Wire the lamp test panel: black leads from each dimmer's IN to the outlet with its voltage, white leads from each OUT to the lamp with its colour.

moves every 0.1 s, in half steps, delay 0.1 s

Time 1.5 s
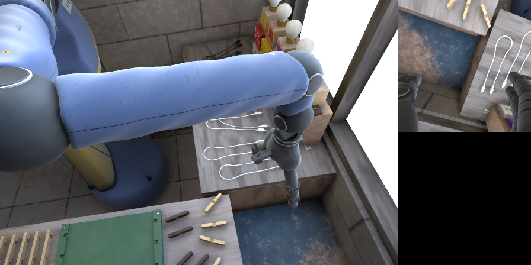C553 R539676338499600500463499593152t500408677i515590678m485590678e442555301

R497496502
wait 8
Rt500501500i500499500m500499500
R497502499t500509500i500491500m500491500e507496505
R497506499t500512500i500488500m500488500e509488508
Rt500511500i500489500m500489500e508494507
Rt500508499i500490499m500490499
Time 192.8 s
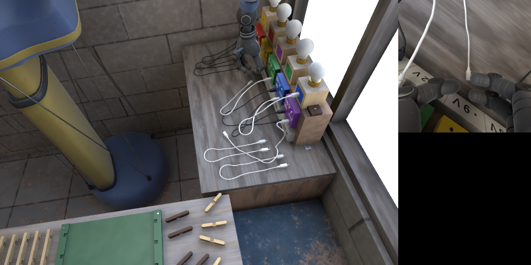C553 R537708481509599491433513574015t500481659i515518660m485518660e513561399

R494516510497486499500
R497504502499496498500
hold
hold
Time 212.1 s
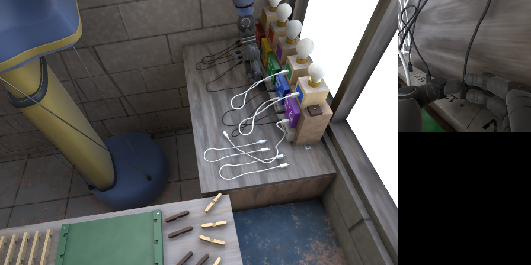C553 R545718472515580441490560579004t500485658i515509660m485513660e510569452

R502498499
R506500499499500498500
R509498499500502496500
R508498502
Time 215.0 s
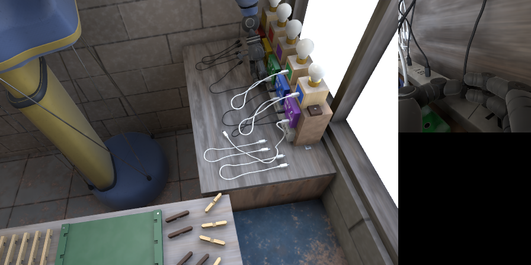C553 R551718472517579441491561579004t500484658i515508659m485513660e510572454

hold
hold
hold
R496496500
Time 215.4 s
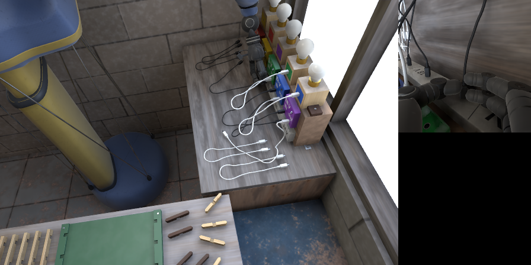C553 R551718472517579441490561579004t500484659i515508659m485513660e510571453

hold
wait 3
Rt500517489i500488493m500486492
Rt500509494i500496497m500494496
Rt500499499i500506500m500502499
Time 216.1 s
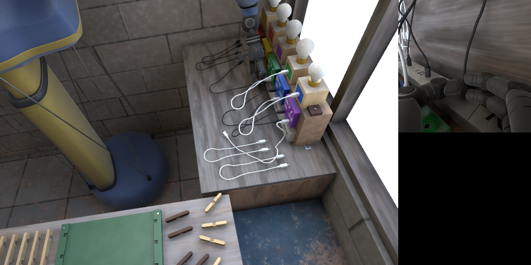C553 R551718472516579441490560579004t500485659i515508659m485513660e510571453

Rt500496500i500510501m500505500
Rt500496500i500510501m500505500
Rt500496500m500504500
R498496501t500499500i500502500m500502500
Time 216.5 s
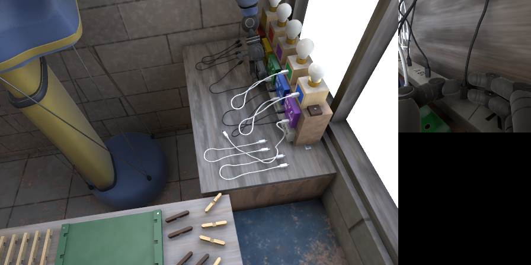C553 R550718472516579441490560579013t500481658i515516660m485517660e510571453

Rm500499500
R501496502i500499500m500499500
R505496501
R503494501
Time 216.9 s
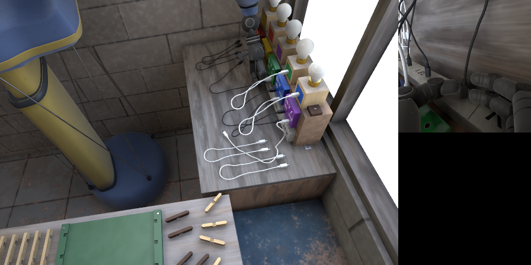C553 R551718472516579441490561579016t500480658i515518660m485518660e510571453

R494492501501502497500
R485486506
R480476514500502500500
R473462529501500502500
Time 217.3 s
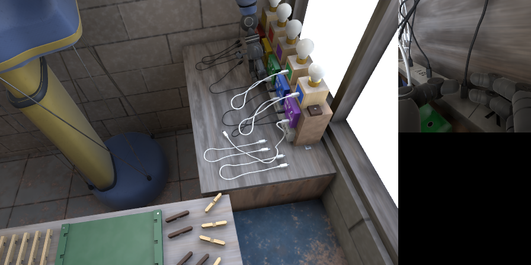C553 R549717473517579441491560579016t500480658i515518660m485518660e510570453

R461450548504496502500
R453448562511488503500
R454458573520478507500e511448482
R460476576531468514500
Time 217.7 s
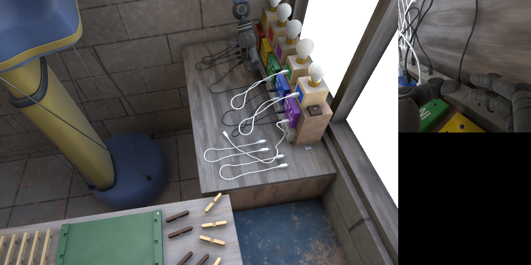C553 R540707486520584450482553583016t500480658i515518660m485518660e512559452

R467492574538460522500
R473504573541454527500e517498398
R477510573543452531500e513524394
R480516574539456531500
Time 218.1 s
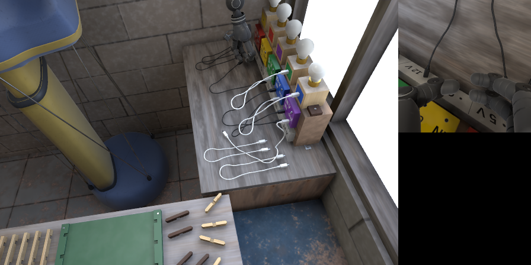C553 R535707501516596477452528584016t500480658i515518660m485518660e515555439

R482516577529464527500
R482516573521472520500
R487512554514484513500
R490506531508494507500
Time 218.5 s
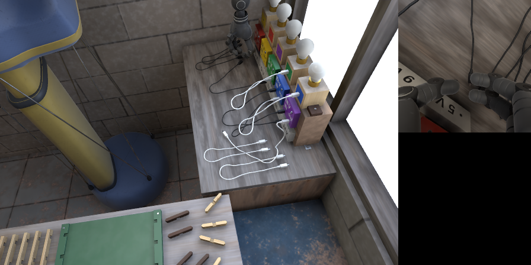C553 R531710517501600497431503572016t500480658i515518660m485518660e515560431

R494502513504498502500
hold
hold
hold
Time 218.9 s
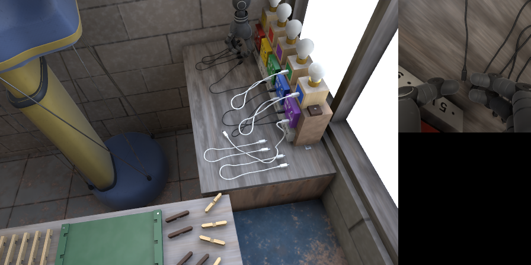C553 R530711519500600500430500571016t500480658i515518660m485518660e515562432

R497510499502500499500t500498500i500502500m500502500
R495526496504498495500
R493540492506498494500i500502500
R494546494508498493500e497528490
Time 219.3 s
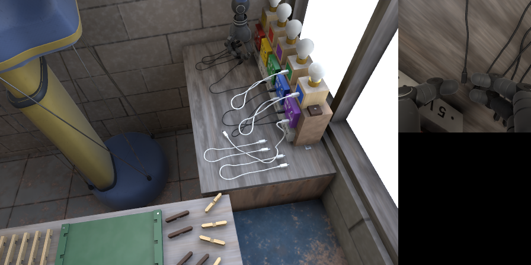C553 R530717518502600502429500570019t500479658i515520660m485520660e514566430

R494542497506498494500e496526498
R495532499e496526500
R497520499e496524500
R500512500
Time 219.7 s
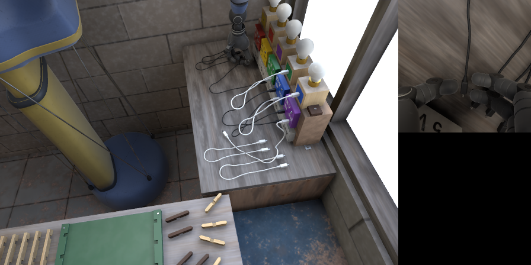C553 R529724518504600505428499570019t500478658i515520660m485520660e514570429

R504504495500504500500
R507500489500506500500
R510498485500508500500
R509500488499508498500
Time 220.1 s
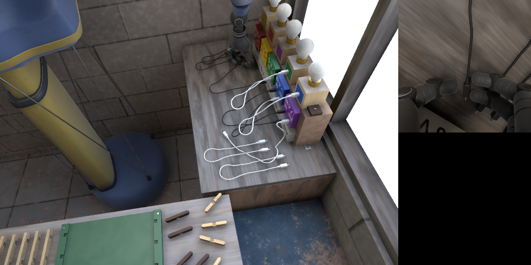C553 R531726516504600505431499573019t500478658i515520660m485520660e514571427

hold
R497502502
R494502506
hold
